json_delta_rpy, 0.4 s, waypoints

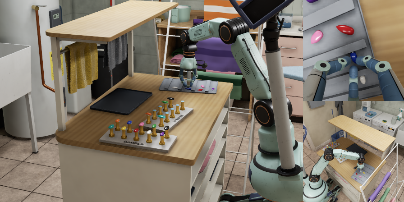R 416 -339 879, 0 0 -100, 69 73 0, 12, tips 0 -14 147, 12 7 147, -12 7 147. Base. Camera -60 1735 1600, 29 -89 -36, -95 -31 0

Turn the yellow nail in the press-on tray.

{"arm": {"position": {"x": 1.4, "y": -9.7, "z": 12.9}, "rotation": {"roll": -0.1, "pitch": 0.0, "yaw": -17.5}, "index": {"index_x": 0.5, "index_y": 0.0, "index_z": -0.6}, "middle": {"middle_x": 0.3, "middle_y": 0.0, "middle_z": -0.1}}}
